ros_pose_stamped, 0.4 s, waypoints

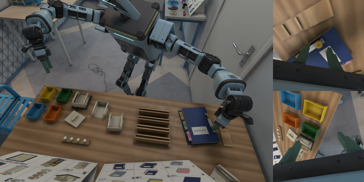R 633 -244 962, 23 34 -91, -50 -76 -41, 100. L 388 754 880, 0 0 -100, 98 -21 0, 45. Base. Camera 913 569 1583, -54 -33 -78, -54 84 2
right_pose: {position: {x: 0.6334, y: -0.2443, z: 0.9621}, orientation: {x: -0.937, y: 0.280, z: -0.062, w: 0.201}}
right_gripper: {position: 0.1001}
left_pose: {position: {x: 0.3875, y: 0.7537, z: 0.8798}, orientation: {x: -0.779, y: -0.627, z: -0.001, w: 0.002}}
left_gripper: {position: 0.0452}
base: {forward: 0.0000, left: 0.0000, turn_left: 0.000}

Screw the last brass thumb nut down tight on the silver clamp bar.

right_pose: {position: {x: 0.6334, y: -0.2443, z: 0.9620}, orientation: {x: -0.937, y: 0.280, z: -0.062, w: 0.201}}
left_pose: {position: {x: 0.3735, y: 0.7200, z: 0.9528}, orientation: {x: -0.779, y: -0.627, z: -0.001, w: 0.003}}
base: {forward: -0.0001, left: 0.0000, turn_left: 0.000}
